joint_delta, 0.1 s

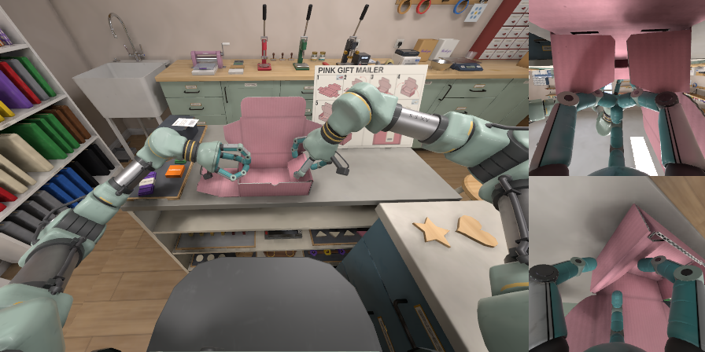R joints 92 42 -83 111 -121 90 130, 524 -119 920, 28 29 -91, -10 96 28, 63, tips 0 -40 141, 34 21 141, -33 20 141. L joints 54 39 -44 100 -85 70 51, 503 45 942, 3 -95 -31, 88 17 -45, 5, tips 0 10 132, 9 -5 132, -9 -6 133. Torso joints 255. Base. Head 0 45. Camera 102 1 1293, 71 0 -71, 0 -100 0

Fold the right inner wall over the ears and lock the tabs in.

R502530483598354503638503t500497501i500498500m500500500 L486500502504501491494507t500501501i510502503m500500500 B500500500
